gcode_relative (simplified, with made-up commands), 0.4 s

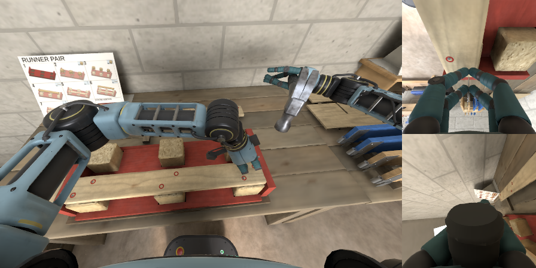R 620 -254 258, 48 88 0, -28 15 -95, 0, tips 19 20 129, 19 29 141, -19 11 140, -19 -11 139. L 350 -153 118, 6 -49 -87, 99 10 1, 0, tips 19 7 131, 19 -7 131, -19 -8 131, -19 8 131. Base. Head 0 50. Camera 131 -2 519, 63 0 -77, 0 -100 0

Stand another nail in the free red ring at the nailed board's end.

T1 M100 (index) 0.0 1.5 1.0
T2 G91 G1 X0.4 Y-2.1 Z-7.2 A0.1 B-0.4 C0.0 S0.0
